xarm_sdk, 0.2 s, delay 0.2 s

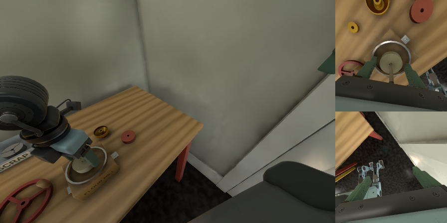R 299 -399 344, 0 0 -100, 0 -100 0, 110. L 446 151 88, 0 0 -100, -55 -83 0, 73. Base. Camera 223 -29 410, 69 -26 -68, -35 -93 0
right.set_servo_cartesian([299.0, -399.1, 344.1, -180.0, 0.0, 0.0])
right.set_gripper_position(850)
left.set_servo_cartesian([446.3, 150.7, 87.8, 179.8, 0.2, -33.5])
left.set_gripper_position(565)
base.move(0.0, 0.0, 0.0)

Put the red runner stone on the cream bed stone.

right.set_servo_cartesian([298.9, -399.2, 344.1, -180.0, 0.0, 0.0])
left.set_servo_cartesian([476.0, 110.5, 108.8, 179.8, 0.2, -33.5])
